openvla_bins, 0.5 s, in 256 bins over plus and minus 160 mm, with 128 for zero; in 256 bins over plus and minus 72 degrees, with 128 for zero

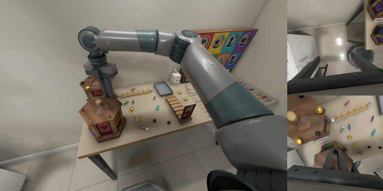R -183 -7 532, 0 74 67, 97 16 -18, 17. L -625 64 270, 0 74 67, 96 -18 21, 128. Base. Head -16 42. Camera 526, 0 -74 -67

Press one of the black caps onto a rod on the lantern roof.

128 128 128 129 128 128 55 128 128 128 128 128 128 255 128 128 128 128 128
